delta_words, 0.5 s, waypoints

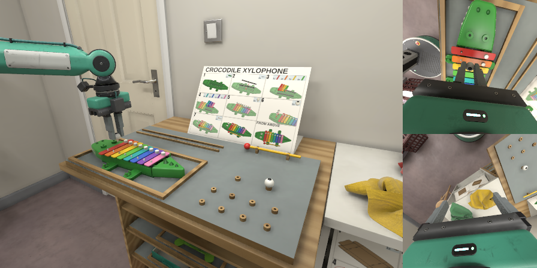R 317 55 214, 0 100 0, -57 0 82, 110. L -269 235 629, 1 100 0, 54 -1 84, 20. Base. Camera 336, -1 36 93, 100 4 0

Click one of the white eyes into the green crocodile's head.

R right 0 L left 60 down 11 away 25 tipleft 1 close 20 B500500500
